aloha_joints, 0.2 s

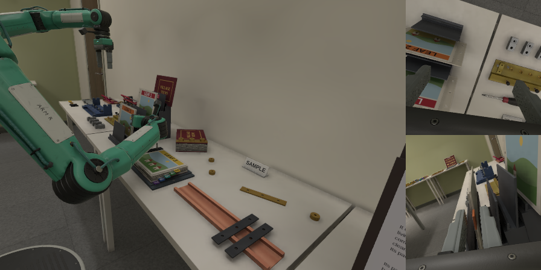R joints 23 28 -34 92 -59 53 -70, 572 -44 150, 11 99 0, 97 -10 -21, 18. L joints 111 44 -99 108 106 -92 62, 543 198 363, 0 0 -100, 0 100 0, 110. Torso joints 692. Base. Camera 97 -930 395, 69 66 -31, 70 -71 6
[1.944, 0.776, -1.723, 1.879, 1.855, -1.597, 1.087, 1.00, 0.397, 0.493, -0.591, 1.609, -1.033, 0.933, -1.227, 0.16, 0.692, 0.000, 0.000, 0.000]

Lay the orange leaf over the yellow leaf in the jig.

[1.944, 0.776, -1.723, 1.880, 1.855, -1.597, 1.087, 1.00, 0.427, 0.437, -0.637, 1.593, -1.079, 0.885, -1.204, 0.16, 0.692, 0.000, 0.000, 0.000]
